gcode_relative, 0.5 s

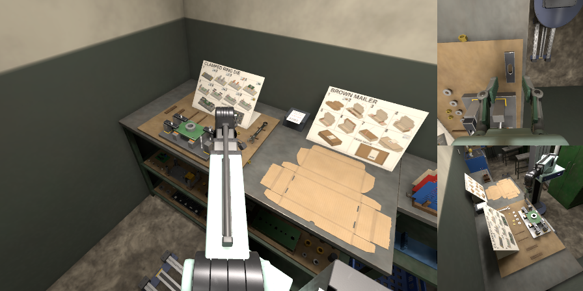R 344 -441 100, 0 0 -100, 1 100 0, 48. Base. Camera 1 102 792, 41 -59 -70, -83 -56 0

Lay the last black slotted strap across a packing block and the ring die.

G91 G1 X-0.1 Y0.1 Z-21.1 A0.1 B0.0 C0.3 S47.5
